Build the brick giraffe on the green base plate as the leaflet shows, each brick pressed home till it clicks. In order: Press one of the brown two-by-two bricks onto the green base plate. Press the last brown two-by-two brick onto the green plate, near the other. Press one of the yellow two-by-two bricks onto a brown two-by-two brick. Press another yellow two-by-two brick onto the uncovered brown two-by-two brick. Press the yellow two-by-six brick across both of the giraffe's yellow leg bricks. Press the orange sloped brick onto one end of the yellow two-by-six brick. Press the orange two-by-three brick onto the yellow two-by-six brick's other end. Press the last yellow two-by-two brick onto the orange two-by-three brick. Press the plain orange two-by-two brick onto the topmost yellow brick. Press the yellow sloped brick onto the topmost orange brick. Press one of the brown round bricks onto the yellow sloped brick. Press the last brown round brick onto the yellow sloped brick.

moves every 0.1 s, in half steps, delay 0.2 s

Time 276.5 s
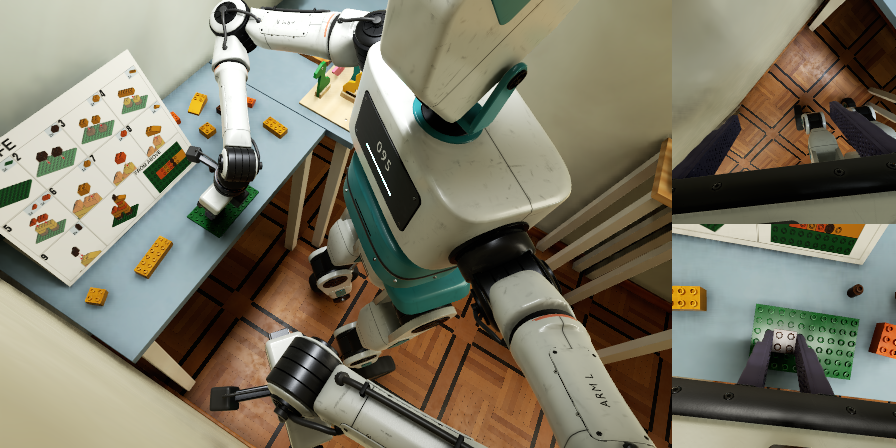C561 R465728372473595516551500586031e474647434 L513676262500600500466500594128e574581228

hold
hold
R499530503496500498500
hold
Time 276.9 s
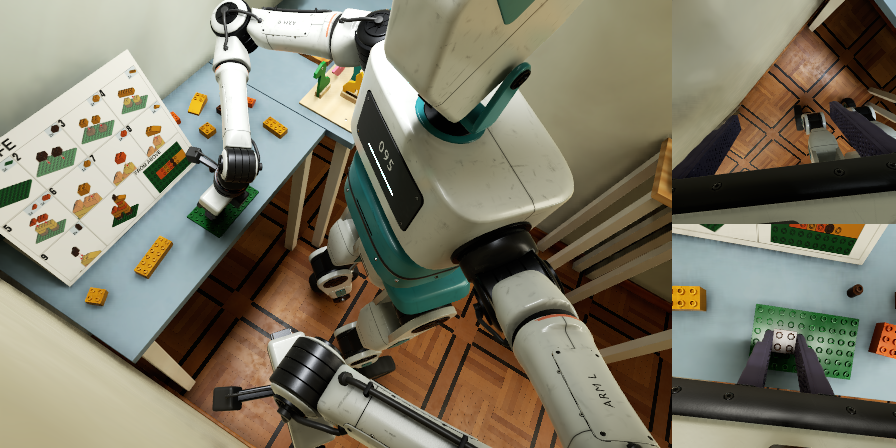C561 R465728372473595516551499586031e474647434 L513677262499600500466500594128e574581228

R499528503
hold
R498528501497500499500
R500532500495500498500
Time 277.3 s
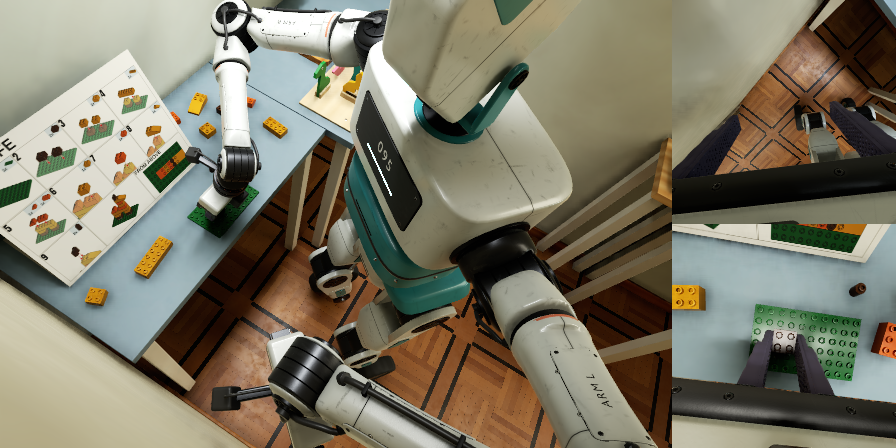C561 R465729372474595515551500586031e475647435 L513676262500600500466500594128e574581228

R500534500
hold
hold
R500518500497500499500
R500504500500500500515
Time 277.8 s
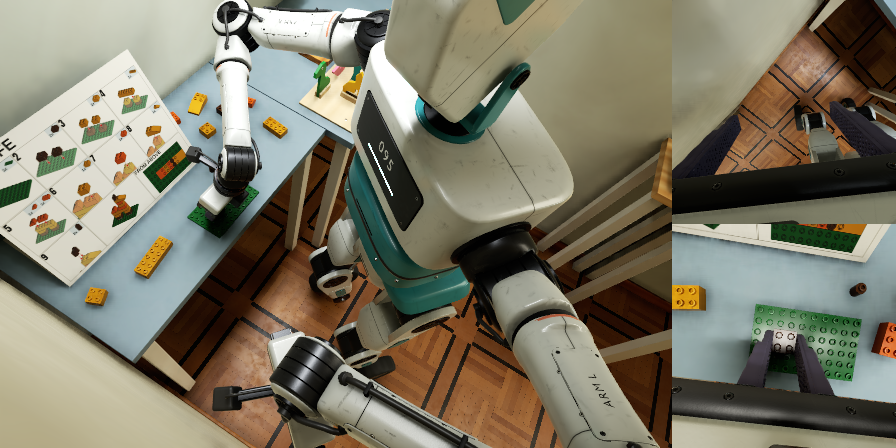C561 R465729372474595514551501586031e475647435 L513676262499600500466500594128e574581228

R500502500
R500500500
hold
hold
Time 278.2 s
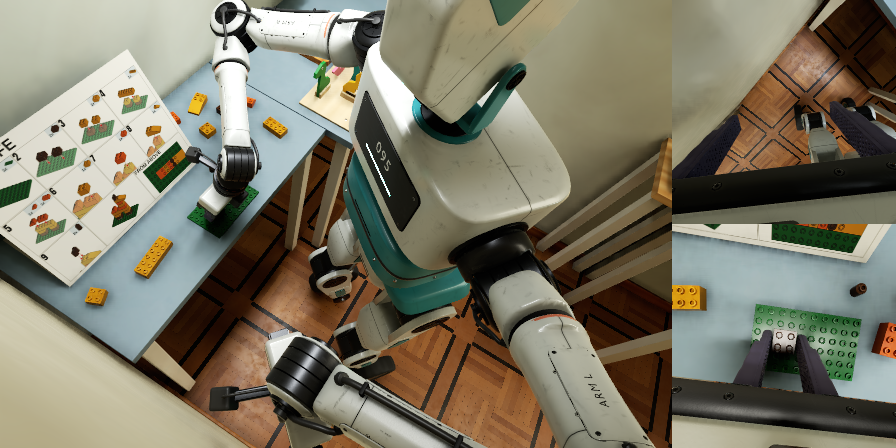C561 R465729372474595514551501586045e475647435 L513677262500600500466500594128e574581228

hold
R500482504
R499466514
R495464544
R492472576500500500508
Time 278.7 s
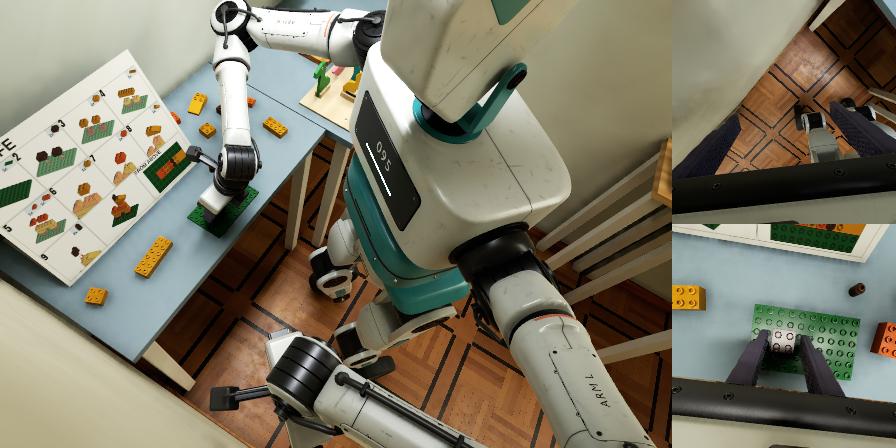C561 R465727372474595514551501586046e475647436 L513676262500600500466500594128e574581228

R492484596497502495500
R493494605494506490500
R493498610492506486500
R493500610491506484500
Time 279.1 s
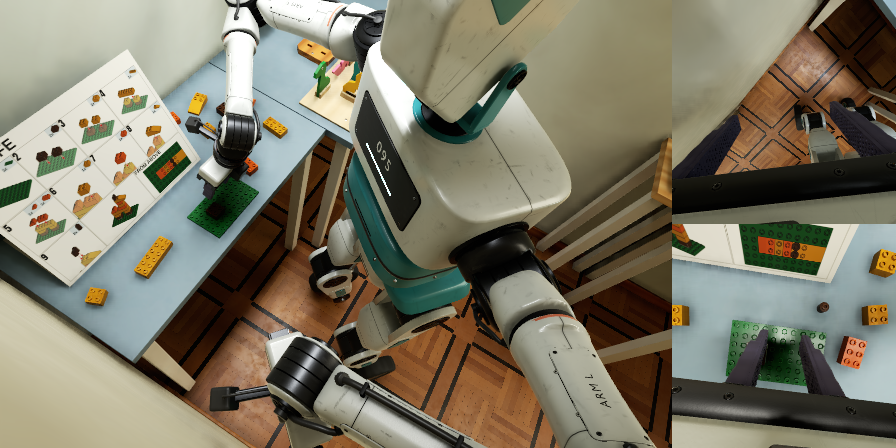C561 R464721387475596513551501586046e482640451 L513676262500600500466500594128e574581228

R495498609490508483500
R494498607490508483500
R494498607491506484500
R492498608491506484500
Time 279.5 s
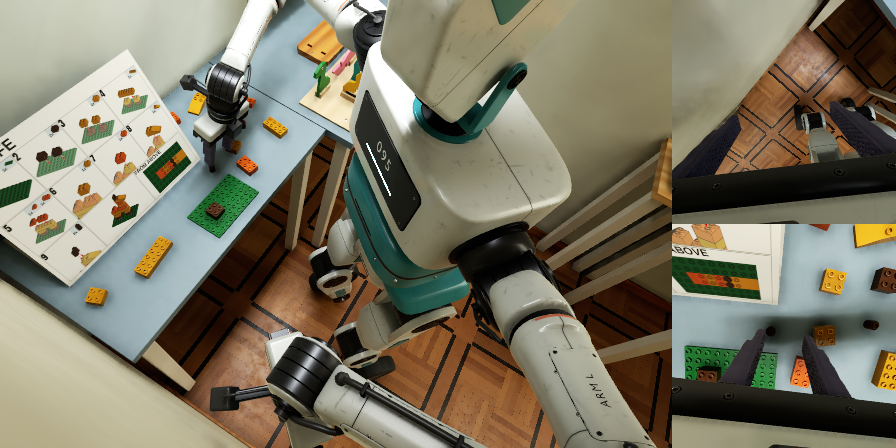C561 R463720411487599507555501583054e501630471 L513676262500600500466500594128e574581228

R493498610493504488500
R492500608495504491500
R491506602
R491512590
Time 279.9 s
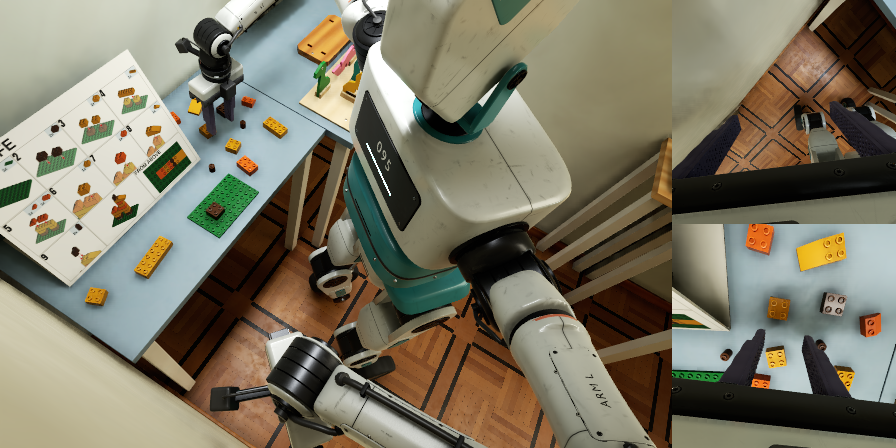C561 R461720434498600501559501581054e516624478 L513676262500600500466500594128e574581228

R495520560
R497524531
R499518510
hold
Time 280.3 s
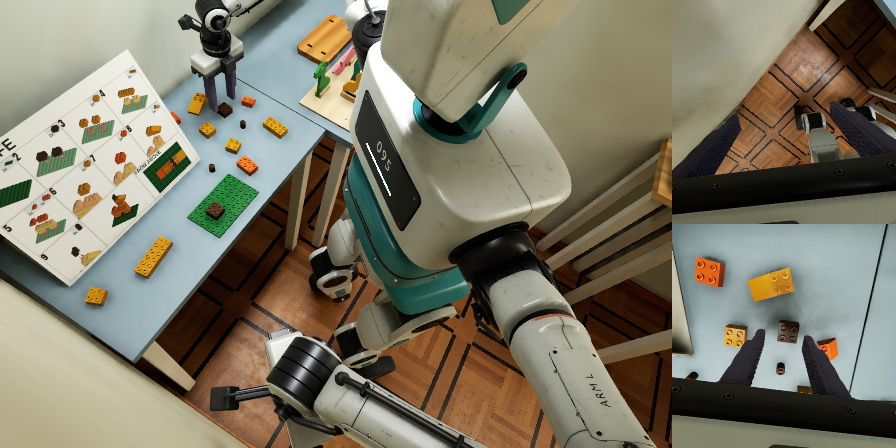C561 R459722453500600499560501580054e521621480 L513676262500600500466500594128e574581228

hold
R500500500
R500502500
R501516497
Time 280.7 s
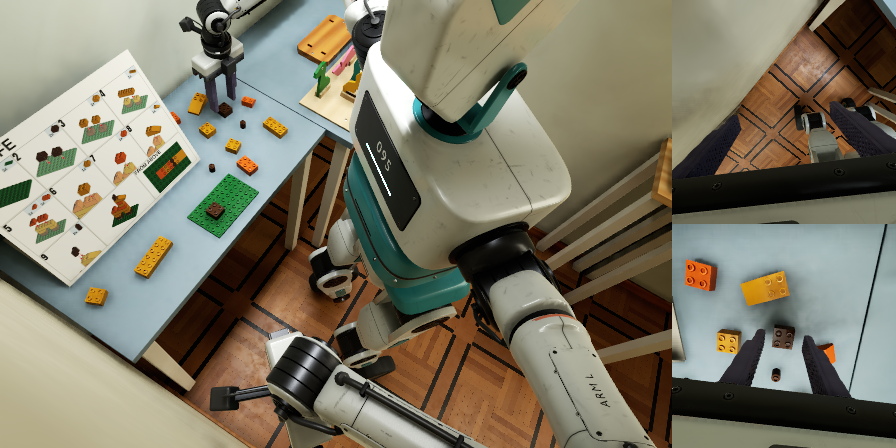C561 R459725454500600500560500580054e521622480 L513676262500600500466500594128e574581228

R502530496500498500500
R502530496
R502522499
R500512500
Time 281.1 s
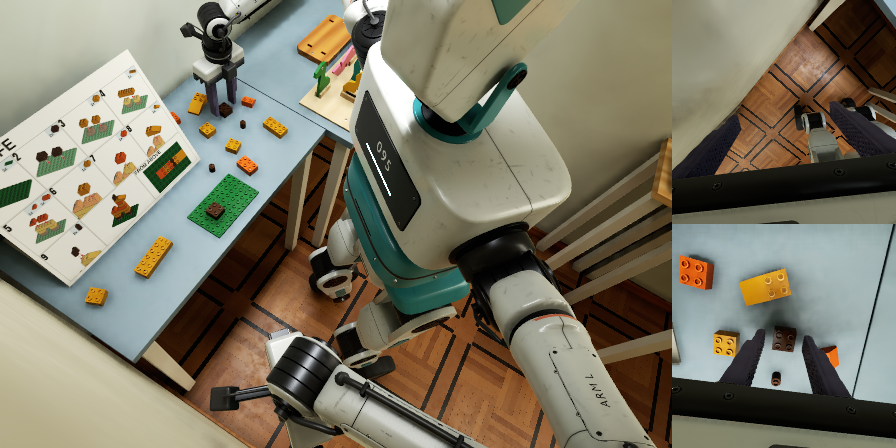C561 R460729454500600500559500580054e519622480 L513677262500600500466500594128e574581228

R500504500
hold
R500500500500500500467
hold
hold
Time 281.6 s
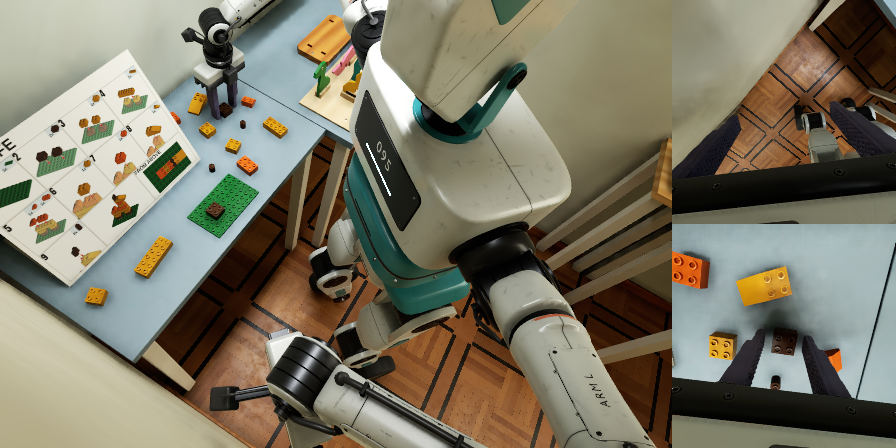C561 R460731454500600500559500580054e518623479 L513677262500600500466500594128e574581228

hold
hold
hold
hold
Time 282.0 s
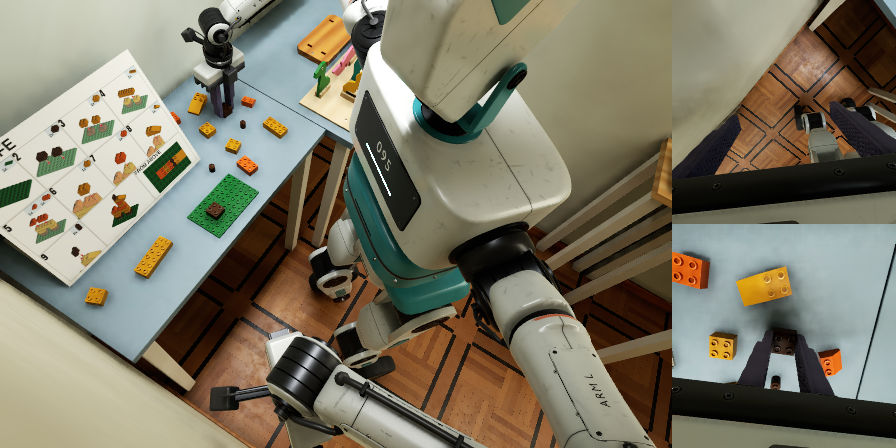C561 R460731454500600500559500580031e518623479 L513677262500600500466500594128e574581228

hold
R501480497
R503462489
R508458461
R513466430500498500500
R519478409500496500500
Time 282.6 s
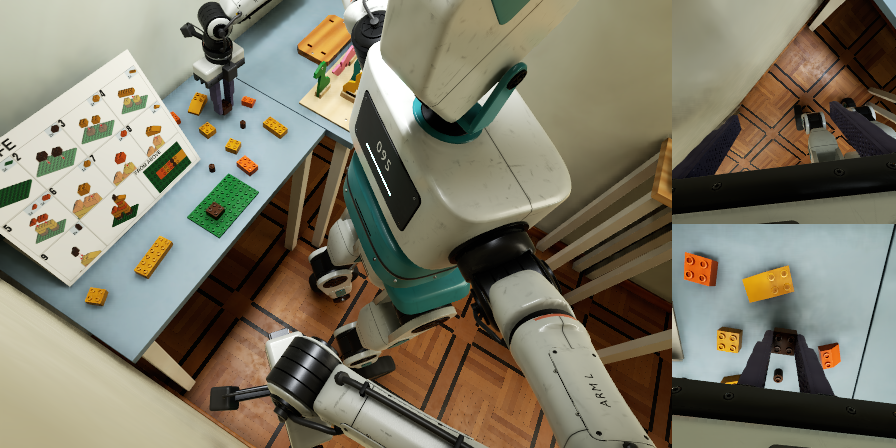C561 R460726452500600500559500580031e520622480 L513676262500600500466500594128e574581228

R521488396499494498500
R522496393499494498500
R522496393500494500500
R522496393500494500500
